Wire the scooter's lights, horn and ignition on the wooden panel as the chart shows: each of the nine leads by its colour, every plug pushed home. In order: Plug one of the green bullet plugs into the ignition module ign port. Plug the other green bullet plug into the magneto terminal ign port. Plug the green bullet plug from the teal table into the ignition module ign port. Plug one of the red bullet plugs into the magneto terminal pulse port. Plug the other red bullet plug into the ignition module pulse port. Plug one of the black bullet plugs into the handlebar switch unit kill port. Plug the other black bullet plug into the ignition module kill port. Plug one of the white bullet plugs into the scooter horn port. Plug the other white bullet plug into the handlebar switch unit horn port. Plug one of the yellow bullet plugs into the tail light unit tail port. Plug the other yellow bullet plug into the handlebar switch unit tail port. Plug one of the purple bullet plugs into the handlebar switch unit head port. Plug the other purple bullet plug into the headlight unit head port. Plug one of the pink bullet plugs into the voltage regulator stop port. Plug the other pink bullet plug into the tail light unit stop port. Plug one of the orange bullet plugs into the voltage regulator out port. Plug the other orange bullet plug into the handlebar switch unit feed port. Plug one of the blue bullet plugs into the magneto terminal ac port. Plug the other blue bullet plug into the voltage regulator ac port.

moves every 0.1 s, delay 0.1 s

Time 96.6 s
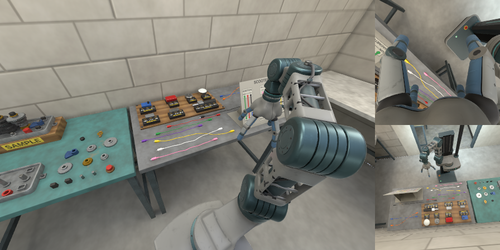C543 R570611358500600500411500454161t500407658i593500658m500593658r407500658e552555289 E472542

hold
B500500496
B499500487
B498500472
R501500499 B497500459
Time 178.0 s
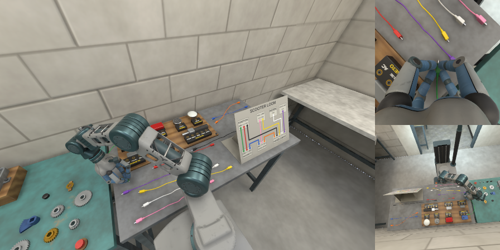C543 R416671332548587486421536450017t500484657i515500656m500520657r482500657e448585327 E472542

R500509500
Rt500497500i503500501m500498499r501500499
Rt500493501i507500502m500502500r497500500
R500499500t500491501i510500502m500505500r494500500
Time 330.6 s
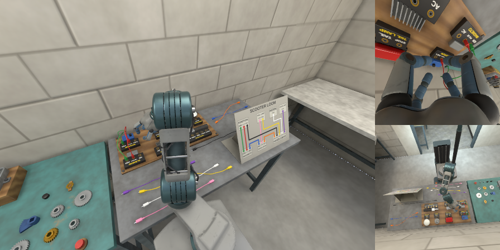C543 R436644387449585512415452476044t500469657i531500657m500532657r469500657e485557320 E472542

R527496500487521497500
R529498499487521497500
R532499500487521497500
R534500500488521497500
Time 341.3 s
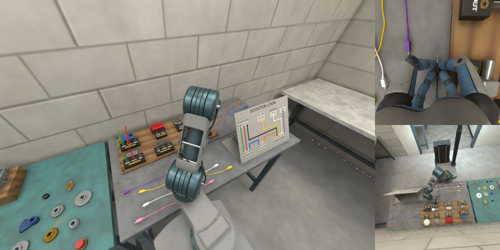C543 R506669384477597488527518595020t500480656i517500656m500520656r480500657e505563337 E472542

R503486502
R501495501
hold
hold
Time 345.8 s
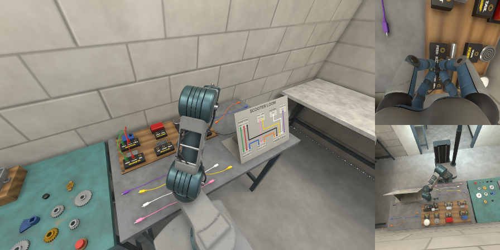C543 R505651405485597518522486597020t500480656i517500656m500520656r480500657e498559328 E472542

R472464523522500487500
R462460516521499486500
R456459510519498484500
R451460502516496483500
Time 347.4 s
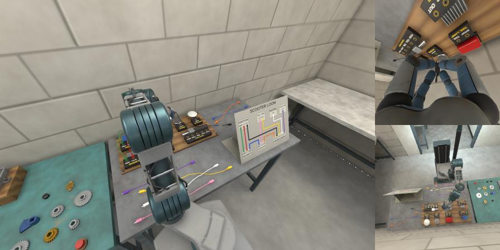C543 R472636401522585548448469580020t500480656i517500656m500520656r480500657e474557306 E472542

R554533510502502500500
R551535512505504500500
R545535512507506501500
R536530510507507502500
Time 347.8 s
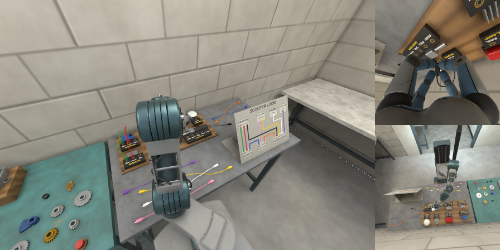C543 R494651406524583551451465580020t500480656i517500656m500519656r480500657e480557315 E472542

R526523507506507504500
R513513504504505503500
hold
hold
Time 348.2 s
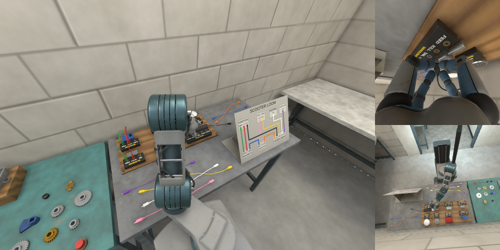C543 R503659409525580554459458581020t500480656i517500656m500519656r480500657e482559320 E472542

hold
hold
R500500500
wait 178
R500506497
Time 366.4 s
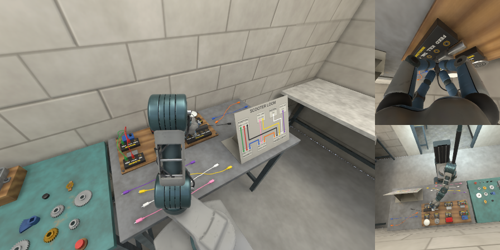C543 R503659409526580554459458581020t500480656i517500656m500519656r480500657e482559320 E472542

R499512494
R499513495
R500509499
R501506501
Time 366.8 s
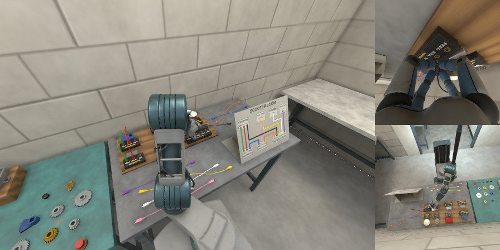C543 R503663407526580554459458581020t500480656i517500656m500519656r480500657e482560322 E472542

R502503503
R501502502
R500502500
R498500497
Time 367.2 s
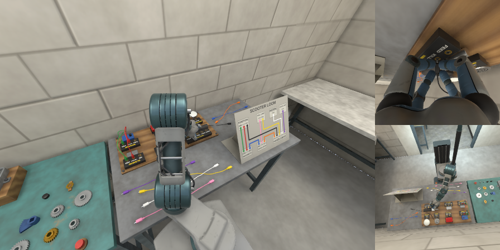C543 R503665408526580554459458581020t500480656i517500656m500519656r480500657e482560324 E472542

R497499494
R497499493
R497499493
R497499493
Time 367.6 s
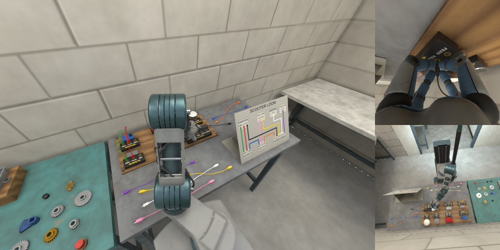C543 R502664406526580554459458581020t500480656i517500656m500520656r480500657e481559321 E472542

R497500493
R498501494
R498501495
R499501497
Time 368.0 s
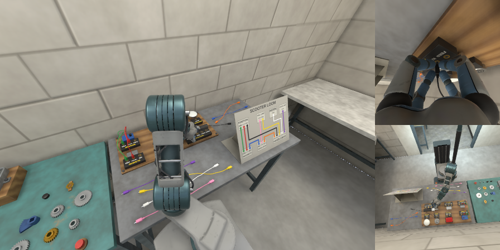C543 R501664403526580554459458581020t500480656i517500656m500520656r480500657e481559319 E472542

hold
hold
hold
hold
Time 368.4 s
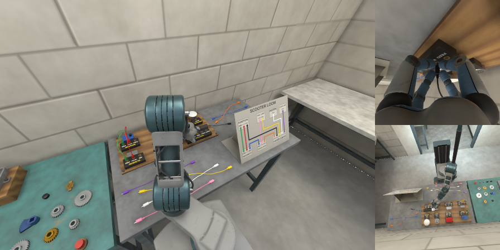C543 R501664402526580554459458581020t500480656i517500656m500520656r480500657e481559319 E472542

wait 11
Rt500502499i497500499m500495498r506500498
Rt500510495i485500492m500483491r517500491
Rt500518490i474500484m500472483r529500482
R500501501t500519489i473500481m500467478r533500477
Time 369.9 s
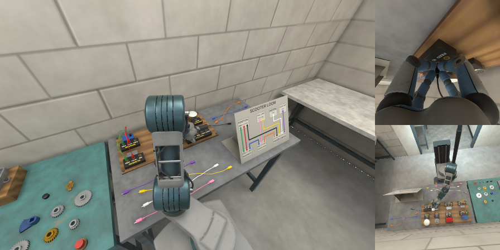C543 R501664402526580554459458581010t500488652i507500651m500517655r482500656e481559319 E472542

R500502501t500511493i483500488m500471481r529500481
R500504500t500505497i492500494m500479488r521500487
R500507500t500499501i501500500m500488494r513500494
R500510500t500493503i509500504m500497499r504500498
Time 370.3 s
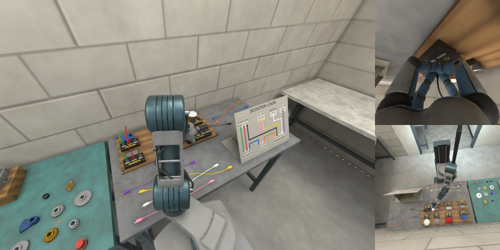C543 R501665403526580555459457581010t500488652i507500650m500517655r482500656e481559320 E472542

R500513500t500491504i512500505m500500501r501500500
R500514500r501500500
Rt500502499i494500496m500486493r514500493
R499509500t500510494i480500487m500472482r528500483
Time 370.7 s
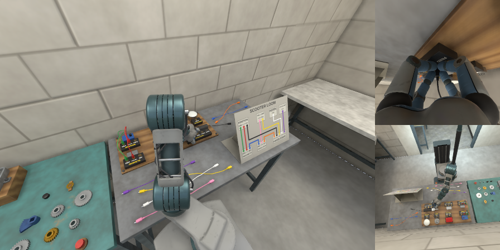C543 R501667403526579555459457581014t500486653i513500653m500519657r481500656e480560323 E472542

Rt500514491i474500482m500466476r533500477
Rt500512493i479500485m500468478r532500478
Ri481500486
Rr531500479
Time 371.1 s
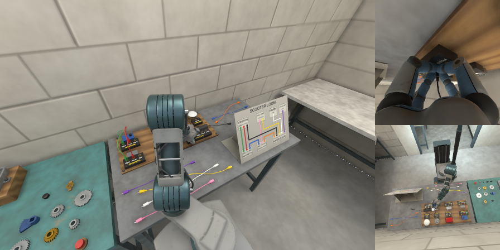C543 R501668403526579555459457581008t500490651i507500650m500517655r483500655e480560323 E472542

Rt500511494i480500487
R500500501500500500500
hold
Ri481500486
Rt500510494
R500500500t500510493i482500485
Rt500509494
Ri483500486
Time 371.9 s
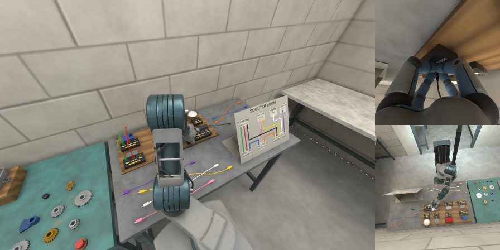C543 R501668403526579555459457581009t500489650i507500650m500517655r483500655e481560322 E472542

Rt500508494
Ri484500486
R500501500t500505495i487500488m500471481r529500481
R499503499t500496501i499500498m500483491r516500491
R499505499499500500500t500485506i515500506m500501500r499500500
Rt500481507i522500508m500508502r492500502
Rt500480508m500509502r491500502
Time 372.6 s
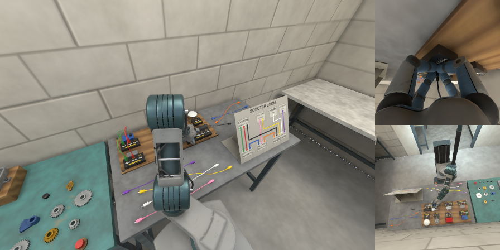C543 R501668403526579555459457581013t500487650i512500651m500519656r481500656e480560323 E472542

R500505498t500480509i518500507m500508502r492500502
R500506498t500481508i516500507m500505502r498500501
R500505498t500491503i504500502m500494497r510500496
R501504498t500499500i492500497m500481491r521500491
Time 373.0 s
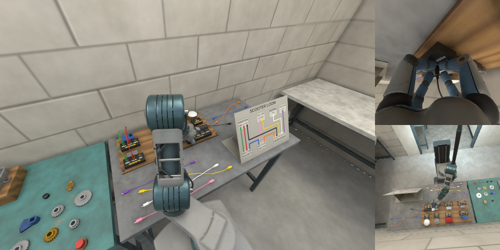C543 R501667403526579556459457580026t500481653i519500653m500525658r474500657e480560322 E472542

R501502498t500505498i486500493m500476488r524500488
R500497498t500506497i485500492m500479489r520500489
R500491499t500505498i491500495m500481490r518500490
R499485496t500489506i518500509m500509503r491500503
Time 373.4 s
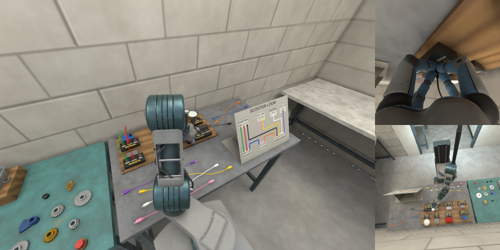C543 R501666402526580554459458581014t500485651i507500647m500518655r482500655e481559320 E472542

R496477490m500511504r490500504
R492473482i517500509m500513504r488500504
R491472480t500498502m500505502r495500502
R493476483
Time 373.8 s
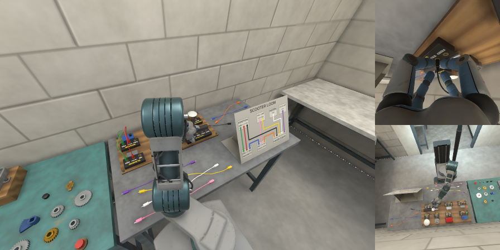C543 R499657398526580555459458581034t500474657i524500657m500527658r473500658e480556307 E472542

R496487491m500498499r502500499
R499497498
hold
hold
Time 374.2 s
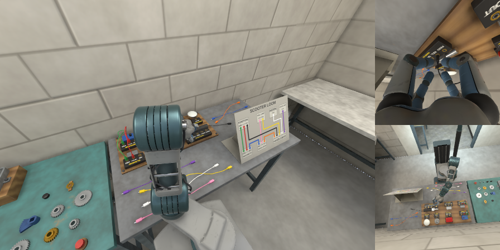C543 R497652394526580554459458581032t500475658i525500657m500526657r474500657e479555303 E472542

R505502511499500501500t500497500i503500500m500503500r497500500
R509505522498500502500
R511512524497500502500
R508515518498499502500
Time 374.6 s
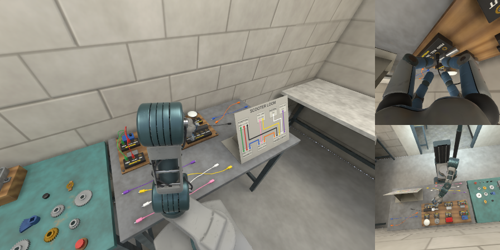C543 R499654400525581553460459582037t500472658i528500657m500528657r472500657e481556311 E472542

R504511510
hold
R500500500500500500500
hold
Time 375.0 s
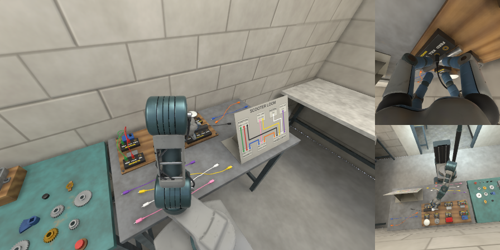C543 R501657403523582552460460582038t500472658i528500657m500529657r471500657e482557315 E472542

hold
R501507501t500501500i499500500
R501513502t500504498i495500498m500495498r505500498
R502514503t500503500i497500500m500497500r503500500
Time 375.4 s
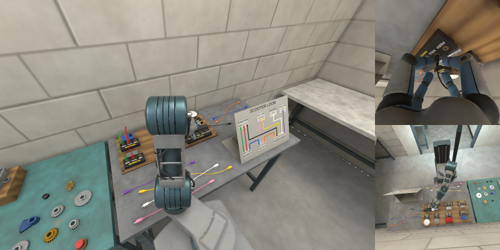C543 R501659404523582552460460582037t500472658i528500657m500529657r471500657e482558318 E472542

R501510503t500503499i495500499m500495499r505500499
Rt500503501i497500501m500498501r502500501
Rt500505500i495500500m500495500r505500500
Rt500504498i495500498m500495498r505500498
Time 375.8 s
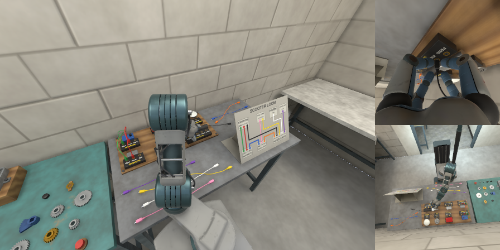C543 R502663405523582552460460582029t500477657i523500657m500524657r476500657e483558320 E472542

Rt500504500i496500500m500497500r503500500
Rt500504501i497500501m500497501r503500501
Rt500502501
Rt500503500i497500501m500497501r503500501
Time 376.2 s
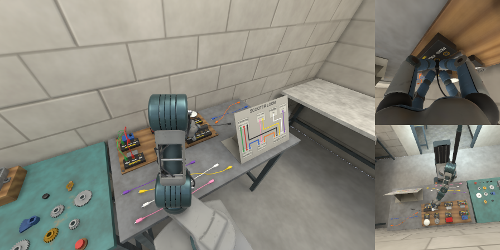C543 R502663405523582552460460582019t500482658i519500657m500520657r480500657e483558320 E472542

R500501500t500501500i499500500m500499500r501500500
Rt500505498i493500497m500494497r506500497
Rt500501500i498500500m500497500r503500500
Rt500503499i494500498m500495498r505500498
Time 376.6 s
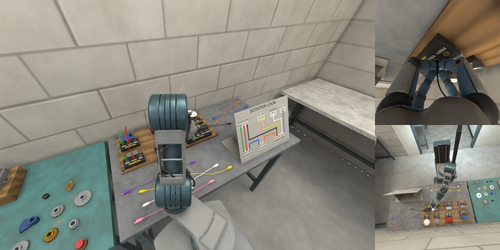C543 R502663405523582552460460582012t500485657i515500657m500516656r484500657e483559320 E472542

R500501500t500505498i492500496m500492496r509500496
Rt500503498i496500497m500496497r505500497
R500502500t500503499i495500498m500495498r506500498
R500504500t500503499i495500498m500494498r507500497
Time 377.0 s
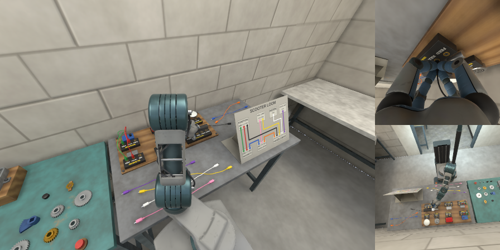C543 R502663405523582552460460582009t500487656i513500656m500514656r485500656e483559320 E472542

R499506500t500505498i492500496m500491496r510500495
R499508500t500505497i491500495m500490495r511500494
R500508500r511500495
R500509500t500504498i493500497m500492496r509500496
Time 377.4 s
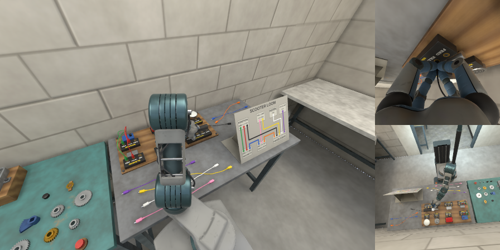C543 R502664405524582552460459582007t500488656i511500655m500514656r485500656e482559322 E472542

R500511500t500501500i496500499m500495498r506500498
R499511499
Ri497500499r507500497
Rt500498500i501500500m500499499r503500498
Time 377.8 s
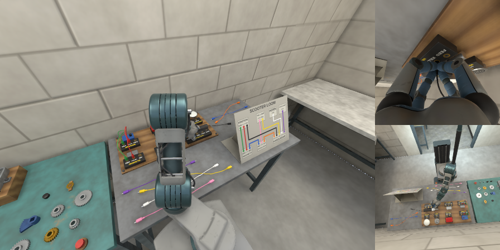C543 R502664405524581553460458582007t500488656i511500655m500514656r484500657e482559322 E472542

Rt500492501i509500501m500506500r497500499
Rt500488502i514500502m500510502r492500501
Rt500489502i513500502m500510502r492500501
Rt500491502m500508501r494500501
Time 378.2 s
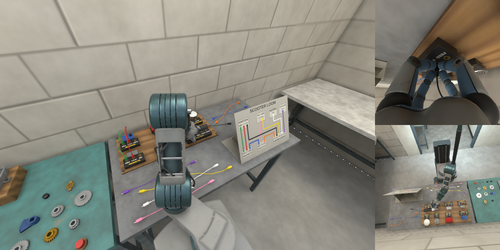C543 R502666405524582552460459582020t500482655i517500656m500521657r478500657e482559323 E472542

Rt500491502i509500502m500504500
Rt500490503i510500503m500501500r499500500
Rt500489503i510500503r501500500
R500503499t500489504i511500504m500499500
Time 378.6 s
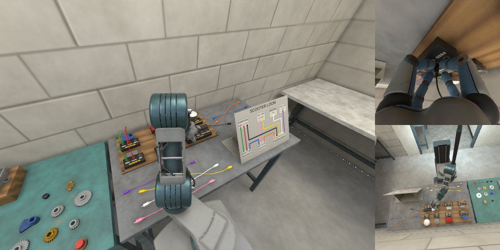C543 R501666405523582552460459582028t500479655i521500655m500526658r473500658e482559323 E472542

R500503499t500489504i511500504
R500502499t500489504i511500504
R500501498
R500500498
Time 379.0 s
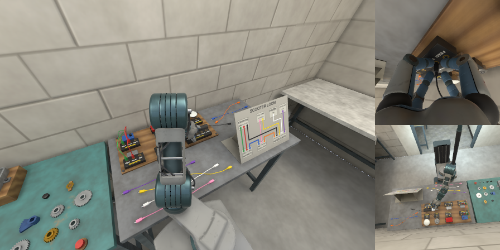C543 R501665405523582552460459582032t500475657i525500657m500526658r474500658e482559322 E472542

R500498499t500492503
R500494499t500494502
R500490499
R498484494t500502500i496500499
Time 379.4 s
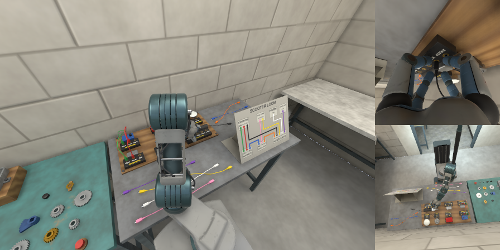C543 R501663404523583551460460582039t500467660i532500659m500526658r474500658e483558320 E472542

R495478488t500506498i494500498
R493473483t500507498i494500498
R492472482i496500499
R495481488
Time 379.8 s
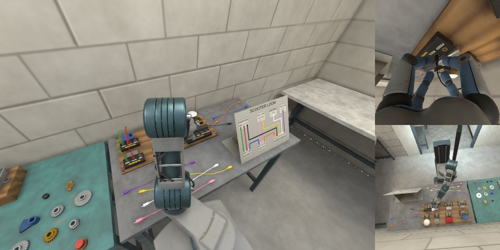C543 R499653399523582552460460582034t500473658i527500658m500526658r474500658e481556307 E472542

R498493496
hold
hold
R501491500501505502500t500495500i505500500m500506500r495500500
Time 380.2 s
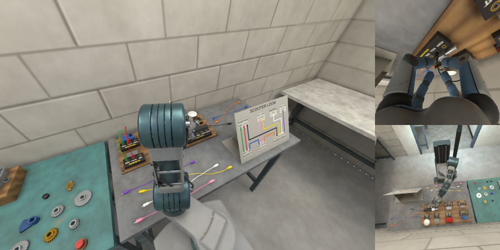C543 R498650397523582552460460582033t500474658i526500658m500526658r474500658e481555305 E472542

R502483501503511504500i506500500r494500500
R504482503504517505500t500495500
R506485505505521507500
R508486507506522508500
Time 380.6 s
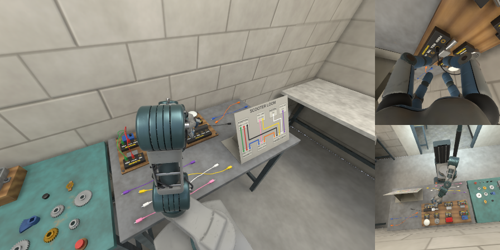C543 R499644398528582550478454586043t500469658i531500658m500531658r469500658e480555303 E472542

R509487507507522508500
R510488507507522507500
R511489508507523507500
R513490509508522507500
